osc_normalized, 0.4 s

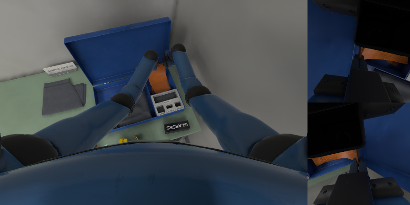R 730 -78 150, 38 24 -89, 86 26 43, 7. L 701 17 150, 44 1 -90, -86 -26 -43, 5. Base. Head 0 66. Camera 90 0 912, 41 0 -91, 0 -100 0

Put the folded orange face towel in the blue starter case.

[0.010, 0.005, -0.027, 0.011, -0.017, 0.001, 0.88, 0.007, 0.004, -0.027, 0.005, -0.027, 0.004, 1.00, 0.000, 0.000, 0.000, 0.000, 0.000]
